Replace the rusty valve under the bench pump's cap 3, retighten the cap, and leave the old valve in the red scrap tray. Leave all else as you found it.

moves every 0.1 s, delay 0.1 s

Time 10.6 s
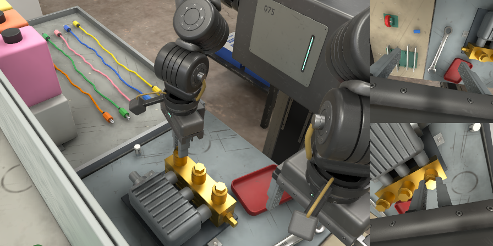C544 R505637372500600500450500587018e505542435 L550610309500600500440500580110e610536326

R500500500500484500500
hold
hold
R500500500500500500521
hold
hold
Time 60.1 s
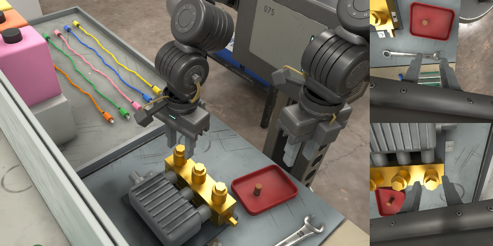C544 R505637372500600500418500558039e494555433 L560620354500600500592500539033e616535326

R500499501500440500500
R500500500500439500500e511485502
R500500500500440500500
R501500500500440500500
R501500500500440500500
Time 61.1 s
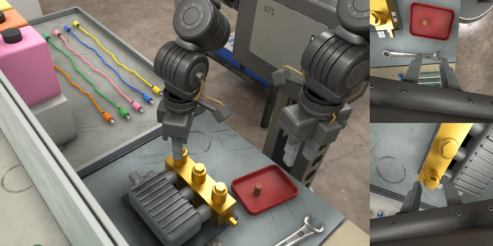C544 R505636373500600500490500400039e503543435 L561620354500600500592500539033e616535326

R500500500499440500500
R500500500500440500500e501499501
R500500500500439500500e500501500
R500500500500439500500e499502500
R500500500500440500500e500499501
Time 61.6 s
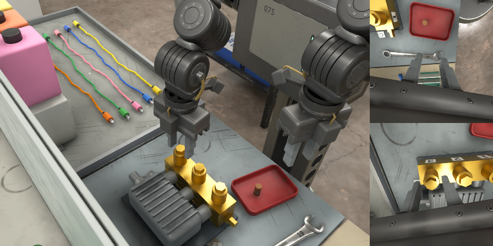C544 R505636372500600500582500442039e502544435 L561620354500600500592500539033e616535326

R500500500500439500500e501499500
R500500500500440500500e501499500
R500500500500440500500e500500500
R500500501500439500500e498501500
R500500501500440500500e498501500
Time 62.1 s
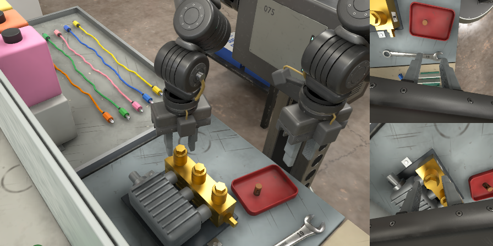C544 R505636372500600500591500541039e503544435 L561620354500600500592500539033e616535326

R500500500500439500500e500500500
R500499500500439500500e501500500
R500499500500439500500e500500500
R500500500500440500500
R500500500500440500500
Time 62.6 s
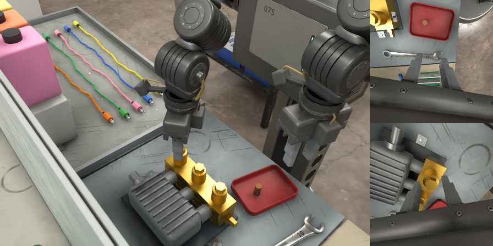C544 R505636372500600500509500600039e502544435 L561620354500600500592500539033e616535326

R500500501500439500500
R500499500500452500500
R500500500500474500500
hold
hold
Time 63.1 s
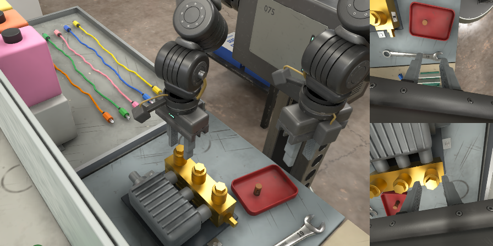C544 R505636372500600500432500573039e507540435 L561620354500600500592500539033e616535326

hold
R500500501500500500461
hold
hold
R500499500
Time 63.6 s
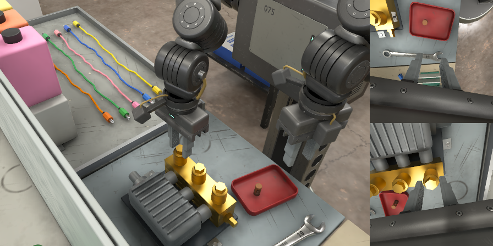C544 R505636373500600500431500572023e507540435 L561620354500600500592500539033e616535326

hold
hold
R500499500500504500500
R500499500500524500500
R500500500500545500500
R500500500500557500500
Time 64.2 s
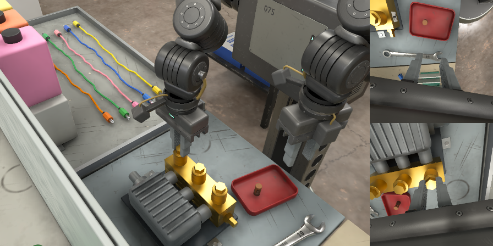C544 R505636372500600500440500580018e506541435 L561620354500600500592500539033e616535326

R500500500500560500500
R500500500500561500500
R500500500500561500500
R500500500500560500500
R500500500500561500500
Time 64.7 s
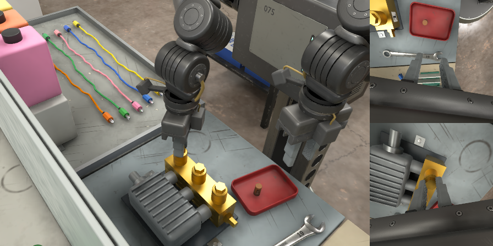C544 R505636372500600500536500593018e500546434 L561620354500600500592500539033e616535326

R500500501500561500500
R500500501500560500500
R500500501500561500500
R500500501500561500500e495508499
R500500501500560500500e499501500
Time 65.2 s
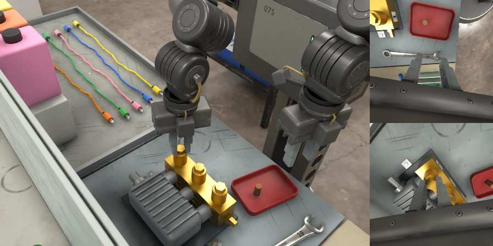C544 R505637372500600500599500515018e495553433 L561620353500600500592500539033e616535326

R500500501500560500500e500500500
R500500501500560500500e500500500
R500500501500560500500e501499500
R500500501500560500500e500500500
R500500501500561500500e500500500
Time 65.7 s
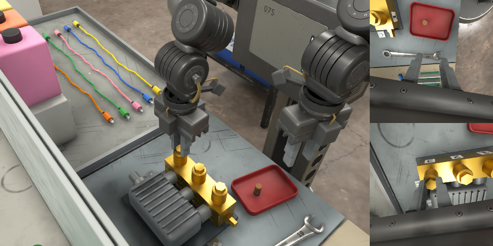C544 R505637372500600500563500422018e494553433 L561620353500600500592500539033e616535326

R500500500500561500500e501499500
R500500500500561500500e500500500
R500500500500560500500e500501499
R500500500500560500500e500499500
R500500500500561500500e500500500
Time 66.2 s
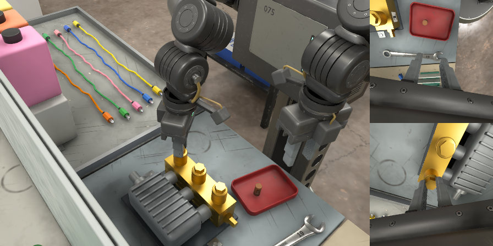C544 R505637372500600500464500407018e494554433 L561620354500600500592500539033e616535326

R500500500500561500500e500500500
R500500500500561500500e501500500
R500500500500561500500e500500499
R500500500500561500500e500501499
R500500500500561500500
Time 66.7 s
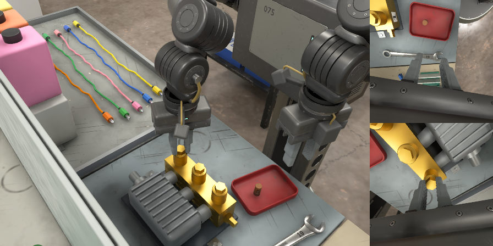C544 R505637372500600500401500485018e494553433 L561620354500600500592500539033e616535326

R500500500500561500500e498504499
R500500500500557500500
R500500500500537500500
R500500500500516500500
hold
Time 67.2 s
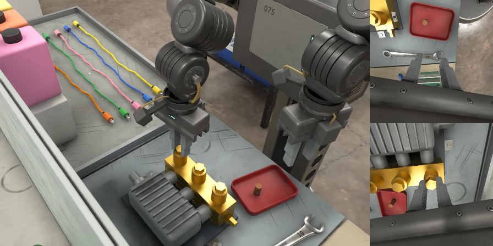C544 R505637372500600500429500571018e493556433 L561620354500600500592500539033e616535326

hold
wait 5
R500500500500500500521
hold
hold
hold
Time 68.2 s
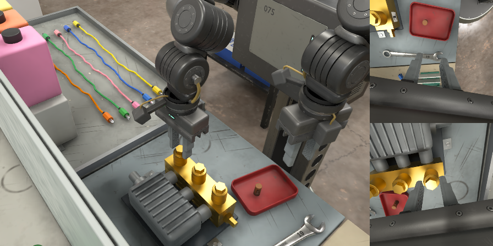C544 R505637372500600500432500573038e493556432 L561620354500600500592500539033e616535326

hold
hold
R500500500500487500500e503495501
R500500500500465500500
R500500500500448500500
R500500500500441500500e509486503
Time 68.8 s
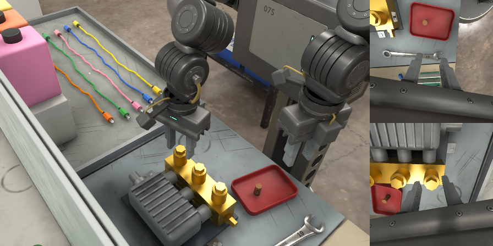C544 R505637372500600500413500549039e494555433 L561620354500600500592500539033e616535326

R500499500500440500500
R500499501500440500500
R500500501500440500500
R500500500500440500500e512486502
R500500500500439500500
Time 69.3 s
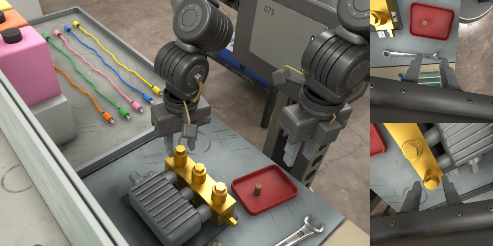C544 R505637372500600500413500450039e498548434 L561620354500600500592500539033e616535326

R500500500500440500500
R500500500500440500500e504496501
R500500500500440500500e501499500
R499500500500440500500e499500501
R500500500500440500500e500500501
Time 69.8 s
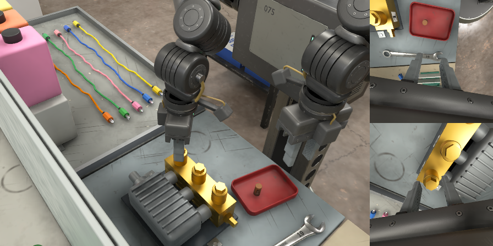C544 R505637372500600500499500400039e502544434 L561620354500600500592500539033e616535326

R500500500500440500500e500500501
R500499500500439500500e500499501
R500499500500440500500e500499501
R500500500500440500500e500500501
R500500500500440500500e498501501
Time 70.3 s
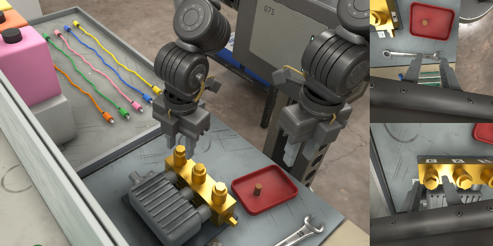C544 R505637372500600500586500449039e502544434 L561620354500600500592500539033e616535326

R500500500500440500500e498500501
R500500500500440500500e499499501
R500500501500440500500e500500501
R500500500500440500500e500500501
R500500500500440500500e500500500
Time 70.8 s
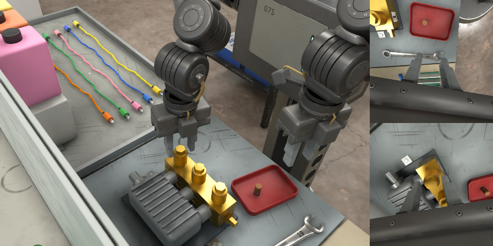C544 R505637372500600500588500548039e502544435 L561620354500600500592500539033e616535326

R500500500500439500500e501499500
R500500501500439500500e500499500
R500499501500440500500e500500500
R500499500500440500500
R500500500500440500500
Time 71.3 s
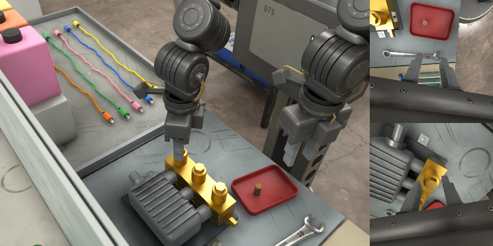C544 R505637372500600500502500600039e502544435 L561620354500600500592500539033e616535326

R500500500500440500500
R500500500500452500500
R500500500500475500500
hold
hold
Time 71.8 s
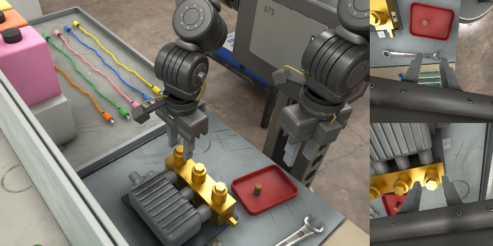C544 R505637372500600500434500575039e507541435 L561620354500600500592500539033e616535326

R500500501500500500461
hold
hold
R500499500
hold
hold
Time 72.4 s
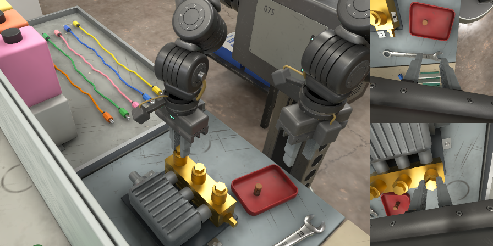C544 R505637372500600500434500575018e507540435 L561620354500600500592500539033e616535326

R500499500500504500500
R500499500500523500500
R500500500500545500500
R500500500500558500500
R500500500500560500500
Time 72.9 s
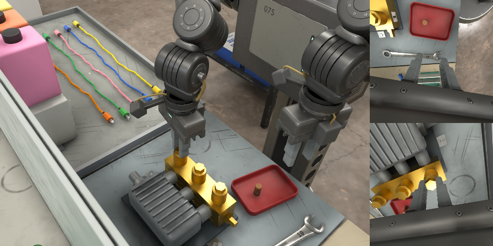C544 R505637372500600500459500591018e505542435 L561620354500600500592500539033e616535326

R500500500500560500500
R500500500500560500500
R500499500500560500500
R500499500500560500500
R500499500500560500500
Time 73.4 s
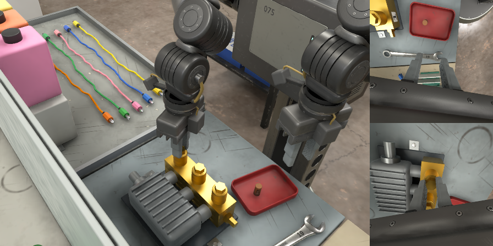C544 R505637372500600500558500582018e499548434 L561620354500600500592500539033e616535326

R500499500500560500500
R500499500500561500500
R500499500500560500500e494508499
R500499500500560500500e498502500
R500499500500560500500e500499500
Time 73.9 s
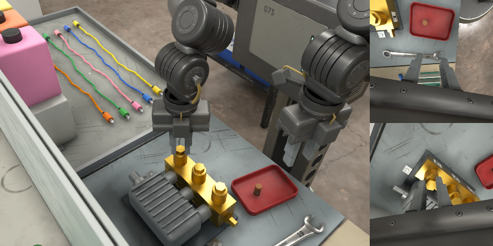C544 R505637372500600500600500492018e494554433 L560620354500600500592500539033e616535326

R500499500500561500500e501499500
R500499500500560500500e501499501
R500499500500560500500e501499500
R500499500500560500500e500499500
R500499500500561500500e500499500
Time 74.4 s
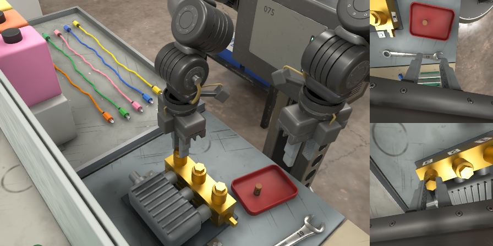C544 R505637372500600500543500410018e494554433 L561620354500600500592500539033e616535326

R500499500500561500500e501500499
R500499500500560500500e501500500
R500499500500560500500e501499500
R500499500500560500500e501499500
R500499500500561500500e500499500
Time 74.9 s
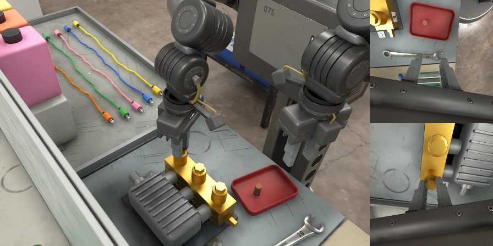C544 R505637372500600500444500417018e494554433 L561620354500600500592500539033e616535326

R500499500500561500500e500500500
R500499500500561500500e500500500
R500499500500560500500e500500500
R500499500500560500500
R500499500500560500500e497507498
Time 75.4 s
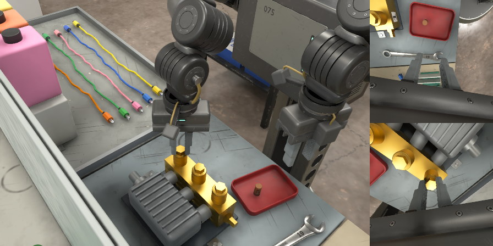C544 R505637372500600500400500507018e494554433 L561620354500600500592500539033e616535326

R500499500500556500500e499503499
R500499500500537500500
R500499500500516500500
hold
hold
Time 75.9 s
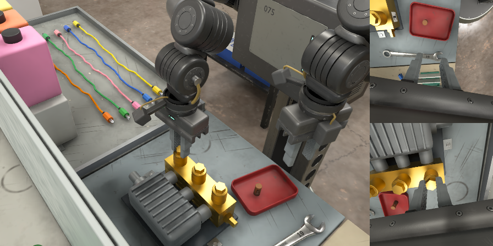C544 R505637372500600500431500573018e493556433 L561620354500600500592500539033e616535326

R500499500500500500521
hold
hold
hold
R500500501500496500500
